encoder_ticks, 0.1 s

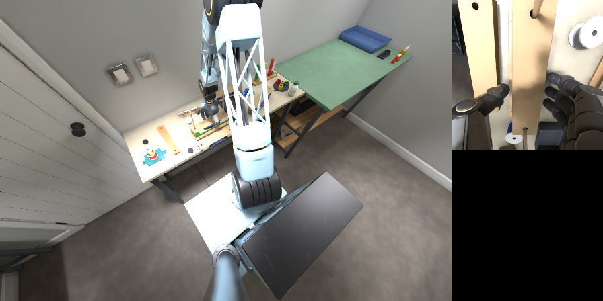R joints 22 35 7 120 -8 23 -9, 606 -156 77, 4 0 -100, 100 -1 4, 71, tips 0 -48 175, 30 46 178, 0 46 178, -30 46 178. Torso joints 680. Base. Camera -6 164 864, 40 -29 -87, -59 -81 0
2297,2451,2125,3410,1956,2313,1950,71,0,-48,175,30,46,178,0,46,178,-30,46,178,680,0,0,2048

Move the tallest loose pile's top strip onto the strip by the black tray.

2319,2422,2137,3405,1959,2348,1926,69,0,-47,176,30,46,178,0,45,178,-30,46,178,680,0,0,2048
